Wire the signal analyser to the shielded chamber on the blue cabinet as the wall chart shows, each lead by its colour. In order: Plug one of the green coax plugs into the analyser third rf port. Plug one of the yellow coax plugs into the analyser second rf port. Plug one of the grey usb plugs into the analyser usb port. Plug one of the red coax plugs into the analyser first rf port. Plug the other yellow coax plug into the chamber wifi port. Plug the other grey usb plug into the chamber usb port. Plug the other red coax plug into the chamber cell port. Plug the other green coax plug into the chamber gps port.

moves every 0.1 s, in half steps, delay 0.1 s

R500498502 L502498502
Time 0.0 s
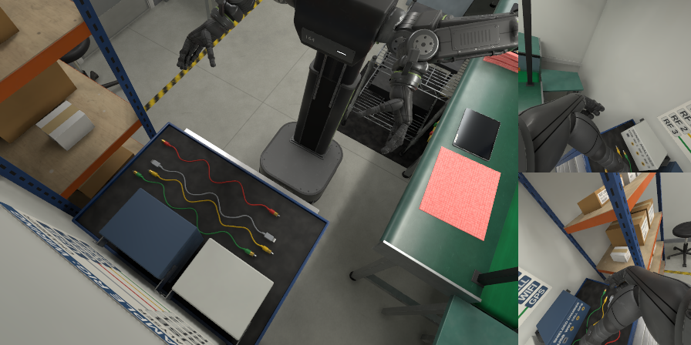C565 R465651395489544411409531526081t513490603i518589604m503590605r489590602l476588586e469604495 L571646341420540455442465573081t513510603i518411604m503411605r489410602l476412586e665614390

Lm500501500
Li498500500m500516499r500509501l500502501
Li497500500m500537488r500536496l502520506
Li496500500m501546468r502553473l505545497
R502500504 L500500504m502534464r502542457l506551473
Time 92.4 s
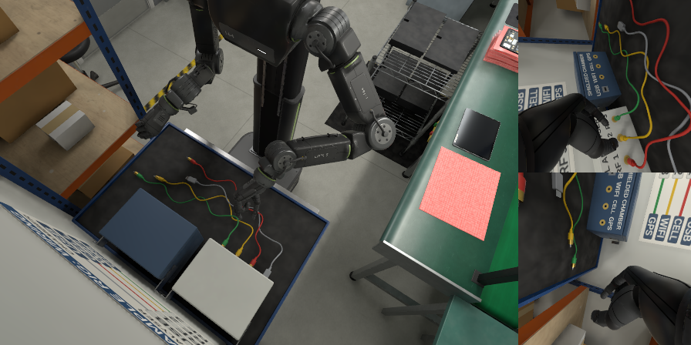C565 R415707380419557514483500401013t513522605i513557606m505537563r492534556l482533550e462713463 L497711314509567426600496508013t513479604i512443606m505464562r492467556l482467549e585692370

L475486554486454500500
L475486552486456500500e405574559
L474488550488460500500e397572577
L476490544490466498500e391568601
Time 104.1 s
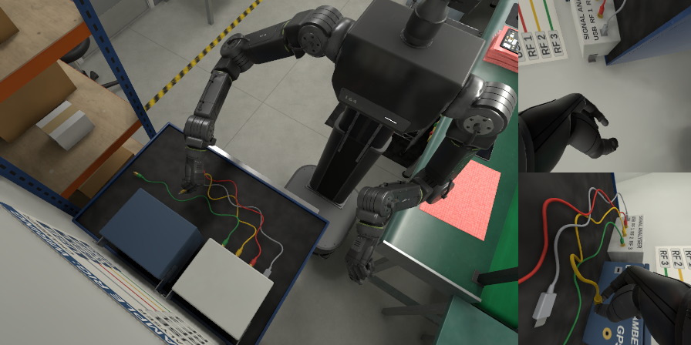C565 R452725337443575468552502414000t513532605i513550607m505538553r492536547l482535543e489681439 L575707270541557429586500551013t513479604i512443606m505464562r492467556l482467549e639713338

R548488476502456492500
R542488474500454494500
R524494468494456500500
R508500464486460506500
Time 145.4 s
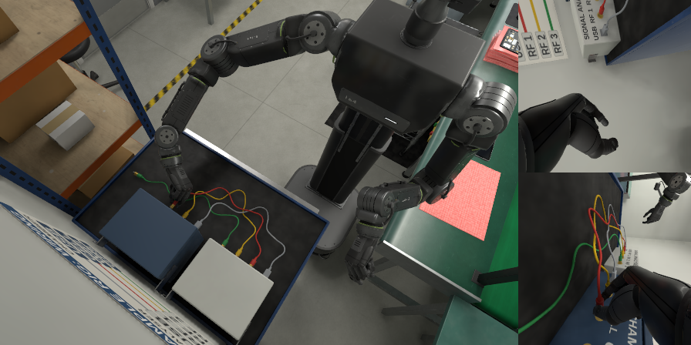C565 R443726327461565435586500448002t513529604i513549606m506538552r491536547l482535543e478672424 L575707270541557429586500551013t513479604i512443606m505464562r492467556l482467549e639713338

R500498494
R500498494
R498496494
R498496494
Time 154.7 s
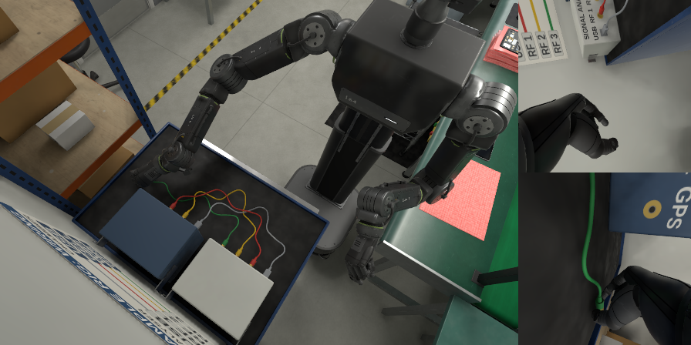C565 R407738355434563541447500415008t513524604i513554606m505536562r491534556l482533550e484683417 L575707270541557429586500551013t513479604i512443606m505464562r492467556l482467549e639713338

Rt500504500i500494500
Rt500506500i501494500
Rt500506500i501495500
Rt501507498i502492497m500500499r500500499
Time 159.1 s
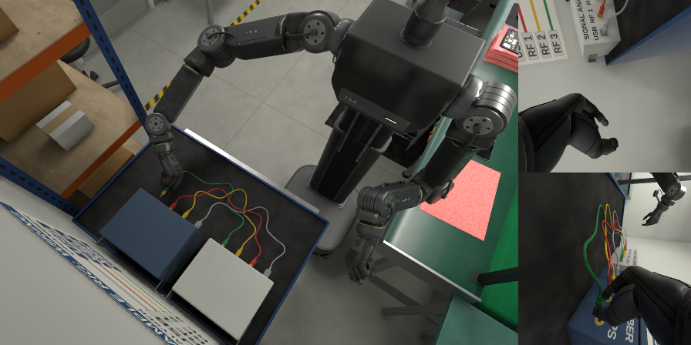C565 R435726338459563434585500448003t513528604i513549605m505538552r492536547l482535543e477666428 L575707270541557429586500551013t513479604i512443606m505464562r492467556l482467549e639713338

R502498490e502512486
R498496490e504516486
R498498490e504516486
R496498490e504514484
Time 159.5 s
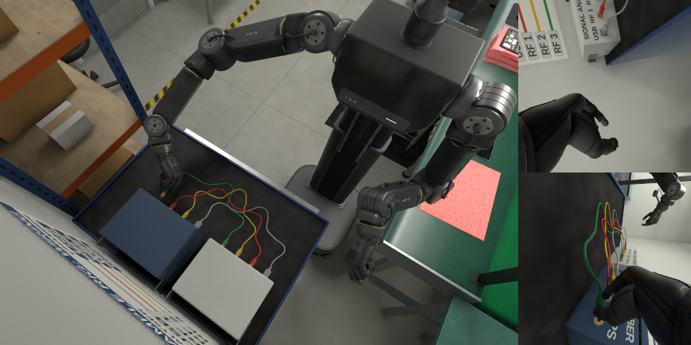C565 R434726336460563433586500449003t513528604i513549606m505538552r492536547l482535543e477668426 L575707270541557429586500551013t513479604i512443606m505464562r492467556l482467549e639713338

R496498490e502512484
R496496492e502512484
R498498492e502512486
R498498494
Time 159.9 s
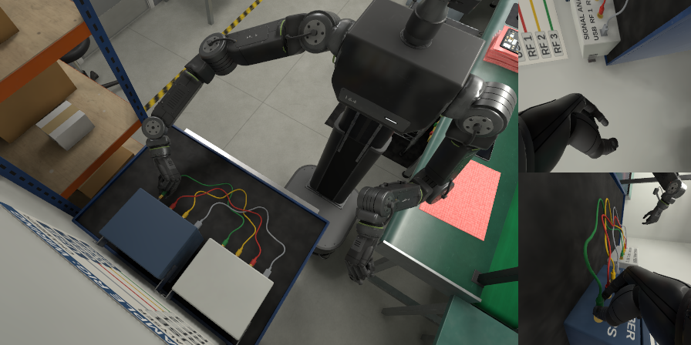C565 R433726334460563433586500449003t513528604i513549606m505538552r492536547l482535543e477670423 L575707270541557429586500551013t513479604i512443606m505464562r492467556l482467549e639712338

R500498494
R500496494
R500498494
R500498496
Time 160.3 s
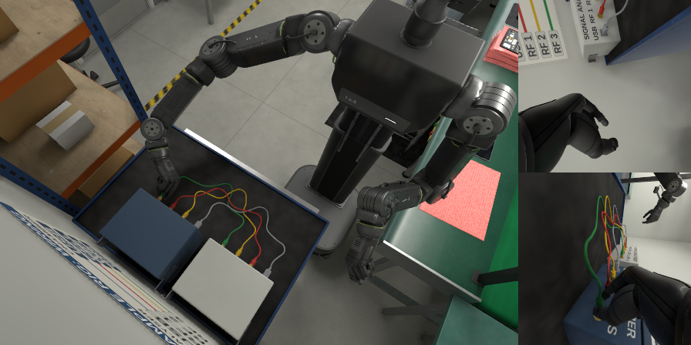C565 R433726333460563433586500449003t513528604i513549606m505538552r492536547l482535543e477671422 L575707270541557429586500551013t513479604i512443606m505464562r492467556l482467549e639713338

R498498496
R498498494
R498498494t499512496i502487495
R502498500t500515495i503484493
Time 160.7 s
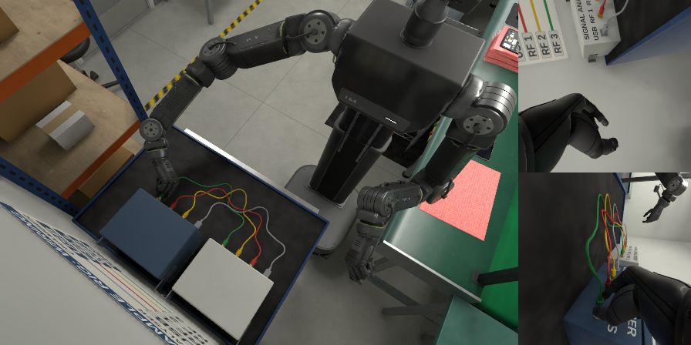C565 R432726332460563433586500449002t514528604i513549606m505538552r492536547l482535543e477671421 L576707270541557429586501551013t513479604i512443606m505464562r492467556l482467549e639713338

R504498502t500517494i503482492
hold
hold
hold
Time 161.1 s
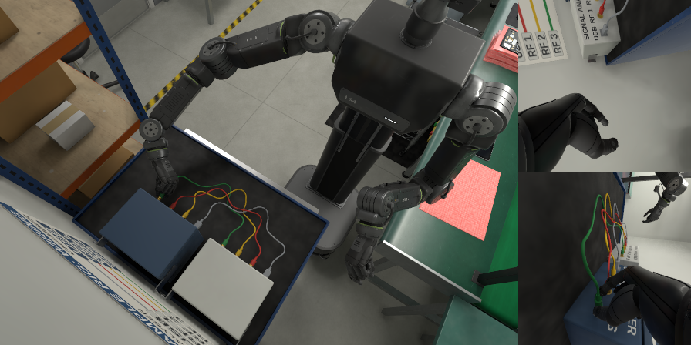C565 R432726333460563433586500448001t512529604i523546605m505538552r492536547l482535543e477671421 L575707270541557429586500551013t513479604i512443606m505464562r492467556l482467549e639713338

Rt503517494
Rt505519493i494483491
R504500494t507523491i495480489
R502500492t508525489i498477487
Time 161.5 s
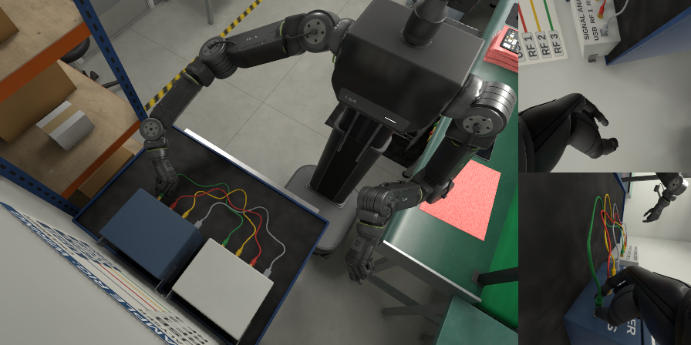C565 R432726333460563434586500448002t511528604i517547605m505538552r492536547l482535543e477671421 L575707270541557429586501551013t513479604i512443606m505464562r492467556l482467549e639713338

R498498490t508526488
R496498490i504478488
hold
R496498494
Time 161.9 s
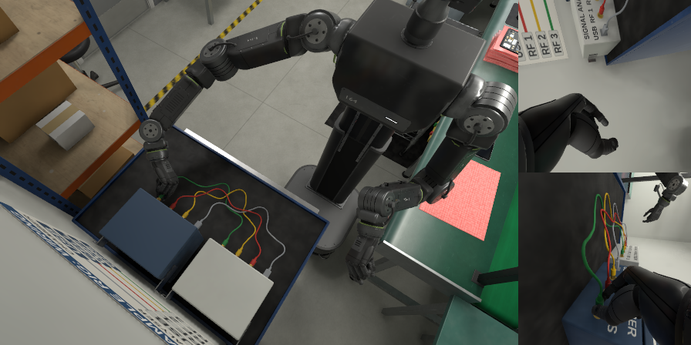C565 R432726331460563433586500449002t517529604i513547605m505538552r492536547l482535543e477672419 L576707270541557429586501551013t513479604i512443606m505464562r492467556l482467549e639713338

Rt501526488
hold
hold
R496498496500500500500t500525489i505476488
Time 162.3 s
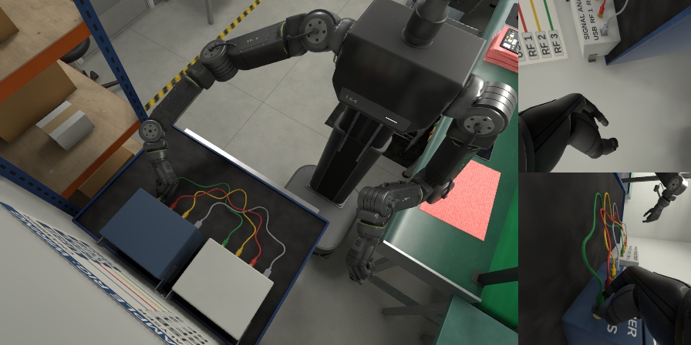C565 R432726331460563433586500449001t517529604i513548605m505538552r492536547l482535543e477672419 L576707270541557429586501551013t513479604i512443606m505464562r492467556l482467549e639713338

R494498496500494500500
R492500496500488500500
R490500496500486500500
R490500494500486500500
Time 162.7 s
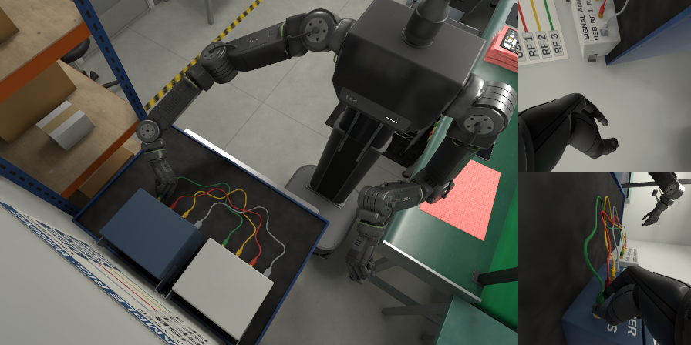C565 R431726331465563431589500454001t517529604i513548605m505538552r492536547l482535543e477672416 L576707270541557429586501551013t513479604i512443606m505464562r492467556l482467549e639713338

R490500492500490500500
R492500488t499525489i505475487
R492498488
R490498486498500502500
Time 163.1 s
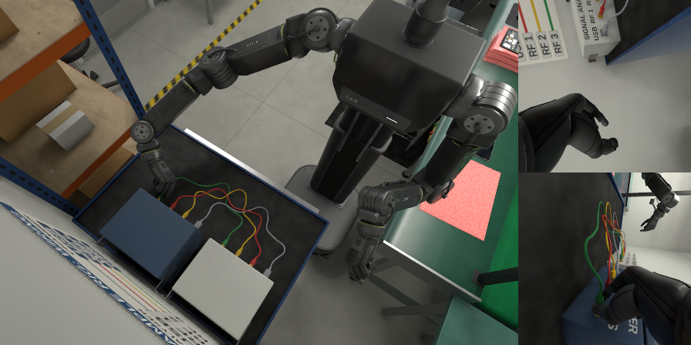C565 R431726331468564430591500459001t517530604i514548605m505538552r492536547l482535543e477672412 L576707270541557429586501551013t513479604i512443606m505464562r492467556l482467549e639713338

R490500484
R490500482t497524489i505474486
hold
Rt499524489
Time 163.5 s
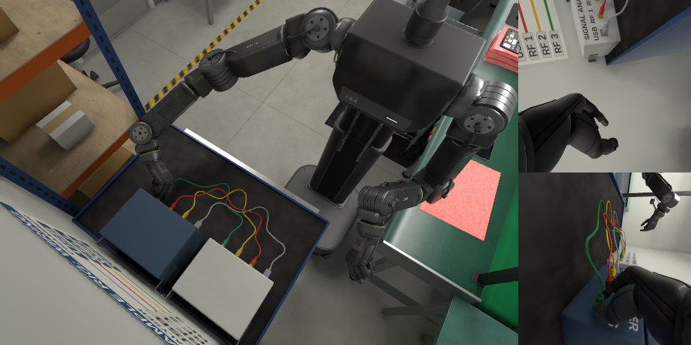C565 R430726330468563429591500459000t517531604i514549605m505538552r492536547l482535543e477672410 L576707270541557429586501551013t513479604i512443606m505464562r492467556l482467549e639713338

hold
hold
R500500498t499515494i503483493
R504500504t499502499i500497499
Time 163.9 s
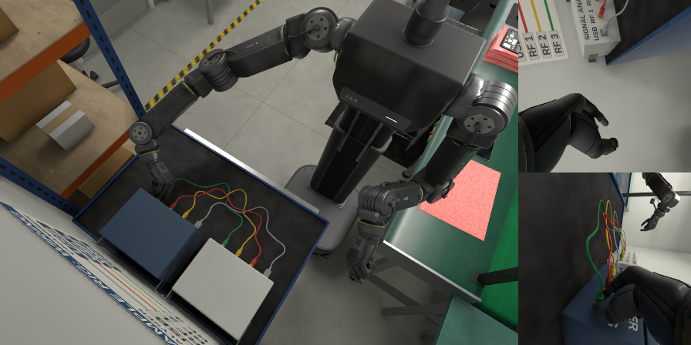C565 R430726330468563429591500459001t518531604i514550605m505538552r492536547l482535543e477672410 L576707270541557429586501551013t513479604i512443606m505464562r492467556l482467549e639713338

R506500506t499499500i499500500
R506498506t500499500i499501500
R510488510t500498500i500501500
R516476518500500500500t500498500i500502500
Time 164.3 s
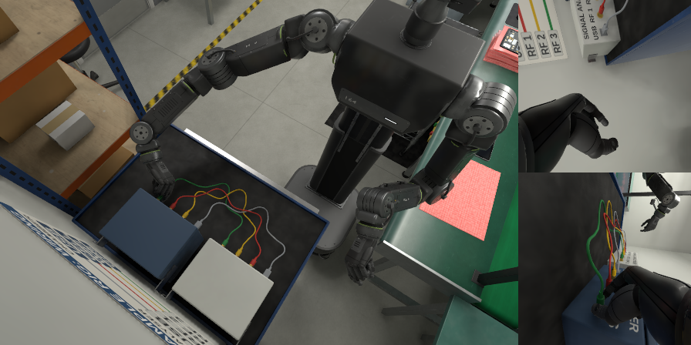C565 R430726331468563429591500459004t517528604i513552606m505538552r492536547l482535543e477672413 L575707269542557429586500551013t513479604i512443606m505464562r492467556l482467549e639713338

R524458534t499492500i500506499m500500502r500500501l500499502
R534444550t497488500i500511499m500499506r500499503l500499503
R543436564t496490501m500497505r500497504l501498505e497444602
R551432572m500499506r500499505l500500503e501434604
